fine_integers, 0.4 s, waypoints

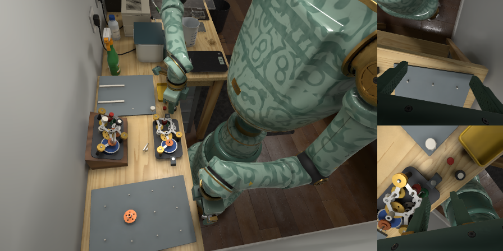R 316 -87 86, 2 1 -100, -57 -82 -2, 36. L 298 277 92, 0 1 -100, 9 100 1, 110. Base. Camera 449 394 731, -22 -50 -84, -97 23 12
31628,-8680,8604,-29821,9316,-194,3556,29806,27733,9177,1450,31339,124,11000,0,0,0

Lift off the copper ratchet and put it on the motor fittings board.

34583,989,9711,-24836,18986,-109,3556,29816,27756,9161,1451,31339,113,11000,-6,-1,-1
